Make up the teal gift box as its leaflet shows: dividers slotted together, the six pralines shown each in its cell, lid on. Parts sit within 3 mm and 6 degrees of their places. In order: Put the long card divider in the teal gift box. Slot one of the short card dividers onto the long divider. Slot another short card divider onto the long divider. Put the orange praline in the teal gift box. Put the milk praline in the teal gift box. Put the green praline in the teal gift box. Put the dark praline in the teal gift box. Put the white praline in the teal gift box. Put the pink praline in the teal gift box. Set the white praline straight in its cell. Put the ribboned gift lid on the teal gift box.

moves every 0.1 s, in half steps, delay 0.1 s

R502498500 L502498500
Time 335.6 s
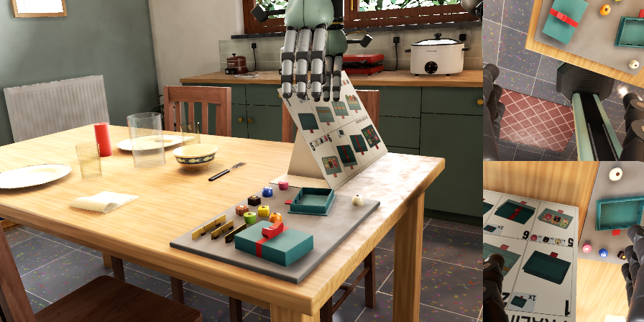C516 R554541542500600500464500407126t500425645i523574647m500574647r477574647e613448584 L527523448501600500536500593126t500576645i523426647m500426647r477426647e559440379

R502494500 L502492500
R502480500e498482498 L502480500e498482502
R502462500e498466500 L504462500e498464502
R504450500e498456500 L504450500e498454504
R504450500e500456498 L504448500e500454504
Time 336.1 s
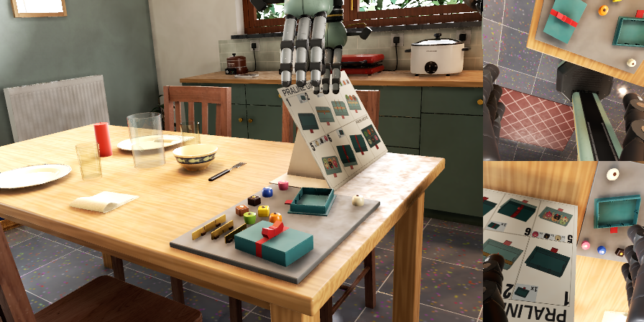C516 R554534542500600500464500407126t500425645i523574647m500574647r477574647e613442584 L527516447501600500536500593126t500576645i523426647m500426647r477426647e560433379

R502452500e500456498 L502452500e498456504
R502464500e496462500 L502464500e494460505
R502478500e492472501 L500478500e492470503
hold
hold
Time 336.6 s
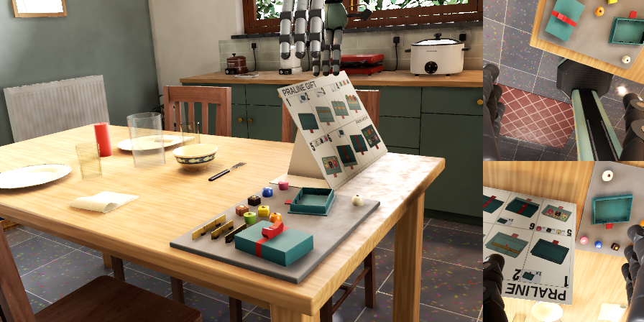C516 R554526542501600500464501407126t500425645i523574647m500574647r477574647e612433584 L527508448501600500536500593126t500576645i523426647m500426647r477426647e559424379

hold
hold
hold
L504498500 B500502500
B500508499
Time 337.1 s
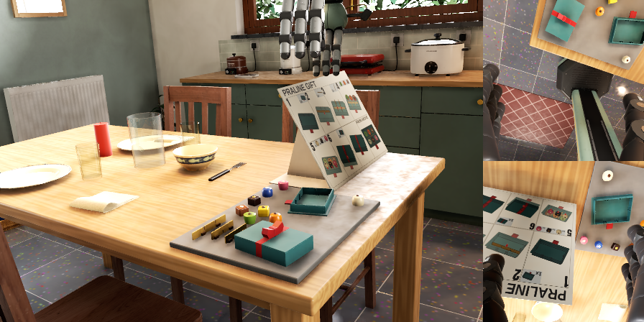C516 R554526542500600500464500407126t500425645i523574647m500574647r477574647e612433584 L527508447501600500536500593126t500576645i523426647m500426647r477426647e559425379

B500516498
B500525497
B500533496
B500541495
B500547495
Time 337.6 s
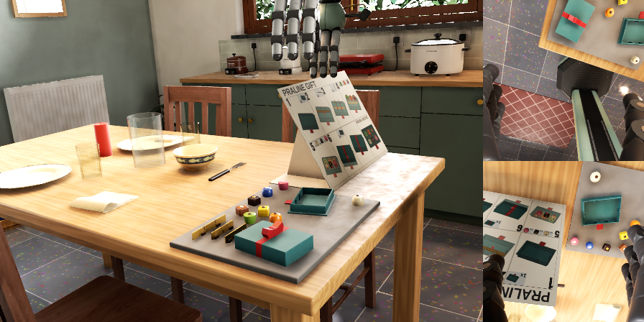C516 R550526530500600500463500407126t500425645i523574647m500574647r477574647e609433571 L522508436501600500537500593126t500576645i523426647m500426647r477426647e553425366

B500553494
B501558493
B501563492
L500500496 B501565492
B500568492
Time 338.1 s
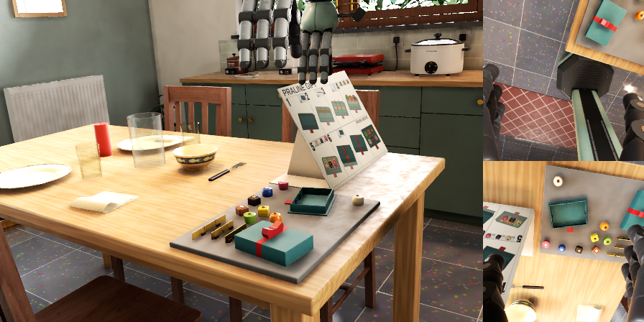C516 R539526503500600500461500408126t500425645i523574647m500574647r477574647e600433542 L509508409501600500540500592126t500576645i523426647m500426647r477426647e538424340

B500569492
B500569492
B501568492
B501566493
B500561493
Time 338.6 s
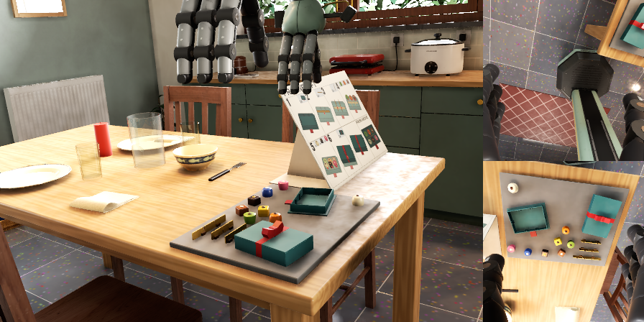C516 R527526471500600500458501409126t500425645i523574647m500574647r477574647e588433509 L493508379501600500542499591126t500576645i523426647m500426647r477426647e521424309

B500557493
B500553494
B500545495
B500539495
B500533496
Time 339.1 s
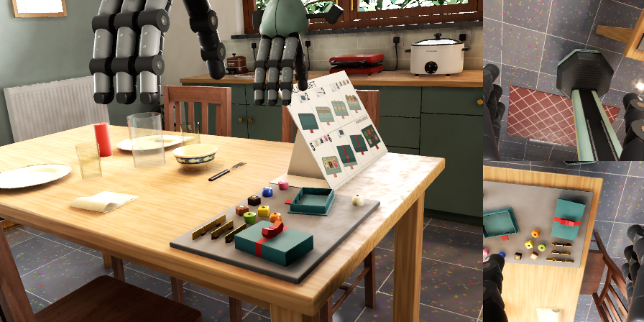C516 R517526448501600501456501410126t500425645i523574647m500574647r477574647e579433485 L482508357501600500544499590126t500576645i523426647m500426647r477426647e508424286

B500524497
B500516498
hold
hold
hold
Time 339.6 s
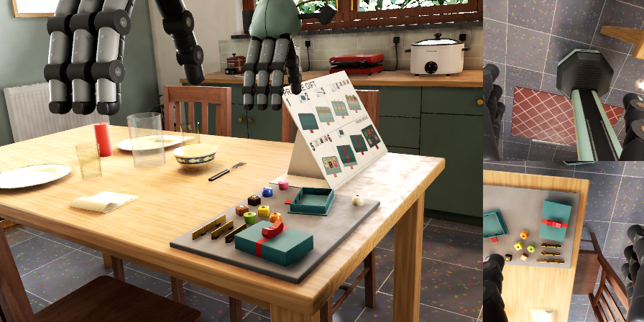C516 R514526442501600500455501410126t500425645i523574647m500574647r477574647e577433479 L479508351501600500545499589126t500576645i523426647m500426647r477426647e504424280

hold
hold
hold
hold
hold
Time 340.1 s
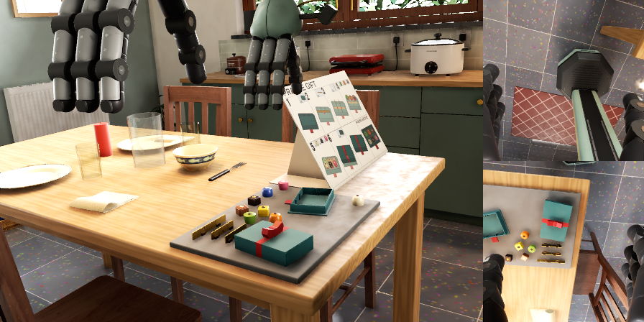C516 R514526442501600500455501410126t500425645i523574647m500574647r477574647e577433479 L479508351501600500545500589126t500576645i523426647m500426647r477426647e504424280

hold
hold
Ri500504499r500504499
Ri500512494r500512494
Ri500518490r500518490
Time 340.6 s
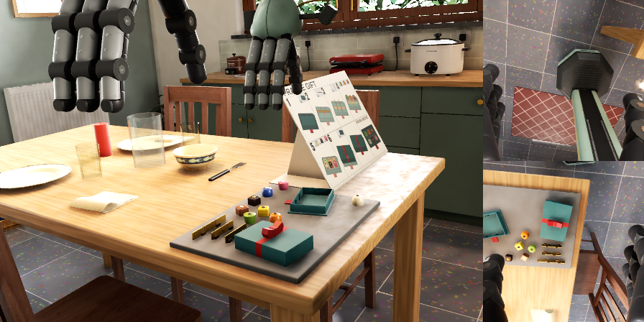C516 R514526443501600500455501410126t500425645i523578645m500574647r477578645e577433479 L479508351501600500545500589126t500576645i523426647m500426647r477426647e504424280

Ri500519489r500519489
Ri500514491r500514491
Ri500512491r500512491
Ri500508493r500508493
Ri500506495r500506495
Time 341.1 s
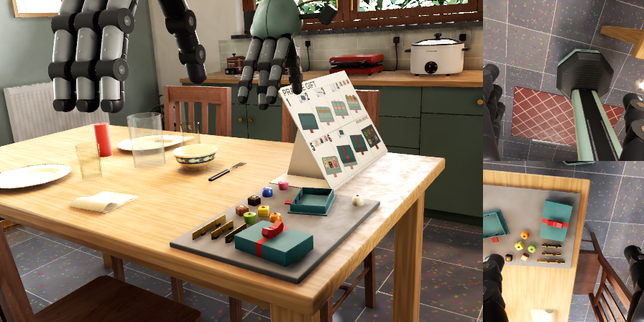C516 R514526443501600500455501410126t500424645i523600632m500574647r477600632e577433479 L479508351501600500545500589126t500576645i523426647m500426647r477426647e504424280

Rt500501500m500499500
R495508507500508500500t500505500m500496500
R485518516500520500500t500508500m500492500
R471538529498540502500t500510500m500490500
R456558545498560502500t500511500m500490500
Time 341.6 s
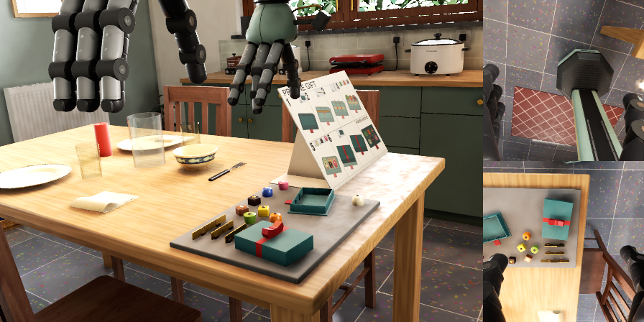C516 R511530446500600500442500419117t500432645i523603629m500566647r477603629e574436480 L479508351501600500545500589126t500576645i523426647m500426647r477426647e504424280

R444574558498576502500t500509500m500490500
R438582563498582502500t500508500m500489500e457560510
R436588563498586504500t500506499m500489499e454564507
R438588561500584504500t500506499m500489499e454568503
R440590560500582504500t500506500m500489500e452574499
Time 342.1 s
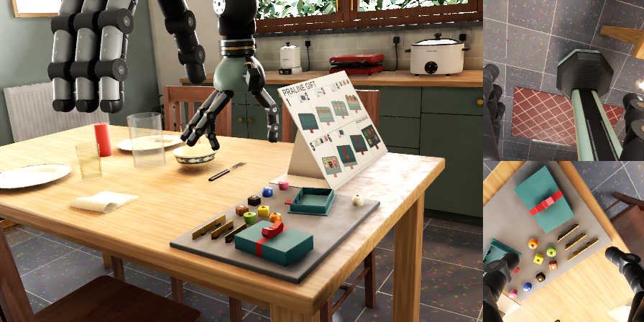C516 R496551461499600499404498473092t500442645i523603629m500551647r477603629e565449483 L479508352501600500545500589126t500576645i523426647m500426647r477426647e504424280

R440592560500582504500t500507500m500489500e451578493
R440592558503580506500t500508500m500489500
R441596556503580506500t500509500m500488500
R454588545502564504500t500509500m500488500
R469578529500542504500t500509500m500488500e468578479
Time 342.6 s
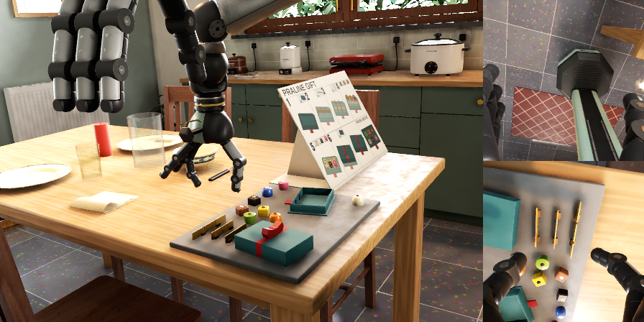C516 R479578478497600502413496550064t500453645i523603629m500534647r477603629e550475478 L479508352501600500545500589126t500576645i523426647m500426647r477426647e504424280

R482562516500522504500t500509500m500488500e478564486
R493542507t500509500m500494500
R498520500t500510500m500495500
Rt500511500m500496500
R502500500t500512500m500497500
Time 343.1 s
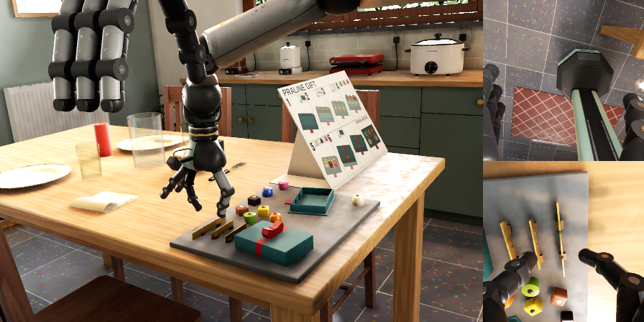C516 R476589480496600503418495558040t500465645i523603629m500523647r477603629e547484476 L479508351501600500545500589126t500576645i523426647m500426647r477426647e504424280

Rt500513499
R504498500t500505499i500499501m500492498r500499501
Ri500499500m500499500r500499500
R502498500t500502500i500499500r500499500
R502508500t500505500i500501499m500499501r500501499
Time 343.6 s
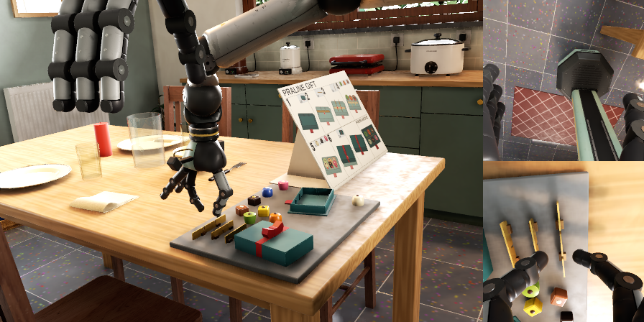C516 R476589480496600503418495558027t500474645i523601630m500519646r477601630e547484477 L479508351501600500545500589126t500576645i523426647m500426647r477426647e504424280

R504522500t500509500m500496500
R506530499t500505500i500501500m500496500r500501500
R504532500502502500500t500505500m500497500
R502524500t500501500i500499501m500497500r500499501
R502516498500500500500t500505499i500496503m500493498r500496503
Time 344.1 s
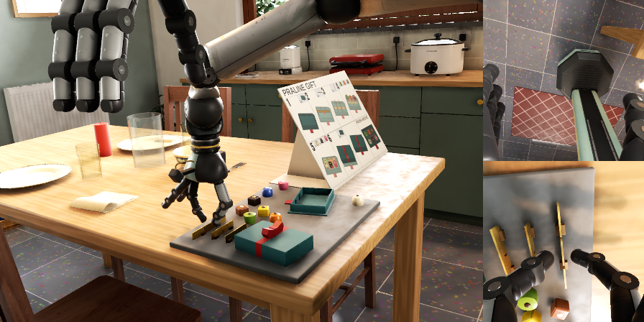C516 R476596480496600503419495558016t500481645i523603629m500515646r477603629e546489475 L479508351501600500545500589126t500576645i523426647m500426647r477426647e504424280

Rt500501500i500499500m500500501r500499500
R504500500t500502500m500498500
Rt500500501i500502498m500501501r500502498
Rt500503500i500502499m500497500r500502499
Rt500504500m500495500
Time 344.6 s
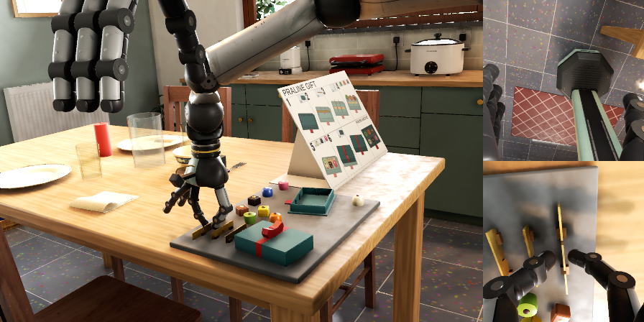C516 R477597480496600503419495558011t500483645i523602629m500512646r477603629e546490475 L479508351501600500545500589126t500576645i523426647m500426647r477426647e504424280

Rt500505500
Rt500504500m500495500
Rt500504500m500495500
Rt500505500
Rm500499500
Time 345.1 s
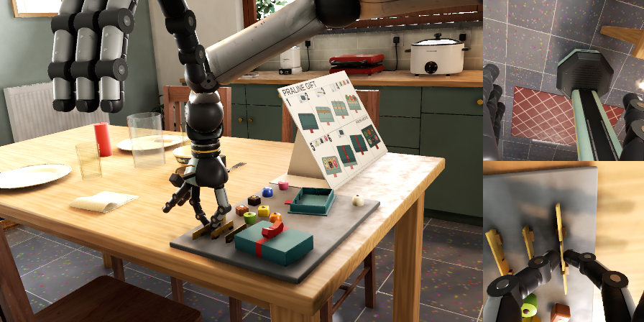C516 R477597480496600503419495558000t500488645i523603629m500507647r477603629e546490475 L479508351501600500545500589126t500576645i523426647m500426647r477426647e504424280

Rt500501499m500497498
Rt500503498i500498502m500491496r500498502
Rt500503498i500494505m500489495r500494505
Rt500504498i500492506m500490496r500492506
Ri500493506r500493506
